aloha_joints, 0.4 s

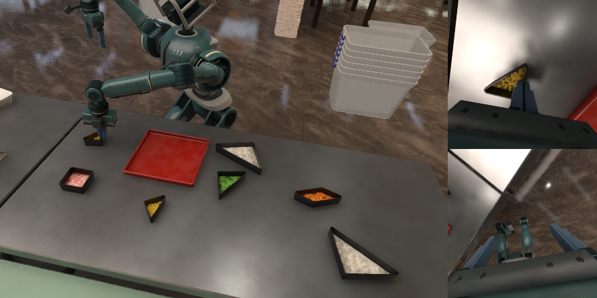R joints 151 36 -118 96 -43 99 -128, 378 -175 255, 0 0 -100, 0 -100 0, 110. L joints 117 26 -125 77 -60 73 -92, 554 170 28, 4 -4 -100, -75 65 -6, 2. Torso joints 255. Base. Camera 892 1172 837, -54 -54 -65, -75 66 7
[2.040, 0.462, -2.177, 1.342, -1.050, 1.270, -1.601, 0.02, 2.633, 0.634, -2.052, 1.683, -0.746, 1.723, -2.238, 1.00, 0.255, 0.000, 0.000, 0.000]

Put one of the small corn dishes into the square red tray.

[2.065, 0.461, -2.161, 1.327, -1.036, 1.313, -1.609, 0.00, 2.633, 0.634, -2.052, 1.684, -0.746, 1.723, -2.238, 1.00, 0.255, 0.000, 0.000, 0.000]
